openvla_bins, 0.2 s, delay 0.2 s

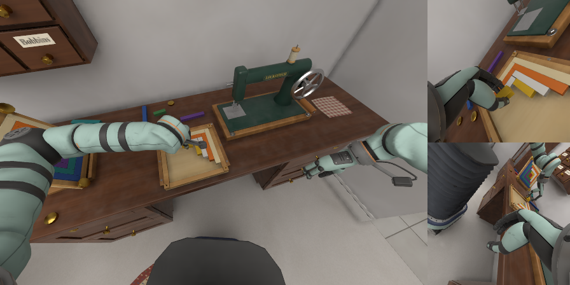R 325 104 455, 1 58 82, -100 -3 4, 26, tips 13 20 104, 20 59 105, 6 59 105. L -99 3 533, 1 57 82, 8 82 -57, 15, tips 12 -24 104, 19 -52 105, 5 -52 105. Base. Head 3 41. Camera 513, -1 -57 -82

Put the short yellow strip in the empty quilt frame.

128 128 128 128 128 128 81 128 128 128 128 128 128 128 128 128 128 131 134 128 121 119 2 128 128 128 128 128 128 128 128 128 128 128 128 128 128
